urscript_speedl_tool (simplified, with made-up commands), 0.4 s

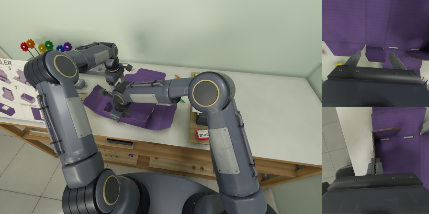R -211 602 387, -36 93 12, 29 -1 96, 3. L -236 591 586, 0 100 0, -30 0 -96, 85. Base. Camera 1403, 0 80 60, 100 0 0

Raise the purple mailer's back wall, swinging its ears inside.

right: speedl(in_tool([0.000, 0.000, 0.000, 0.00, 0.00, 0.00]), a=5)
right: rq_move(254)
left: speedl(in_tool([-0.001, 0.029, 0.002, 0.00, 0.00, 0.00]), a=5)
left: rq_move(59)
set_base([0.000, 0.000, 0.000])
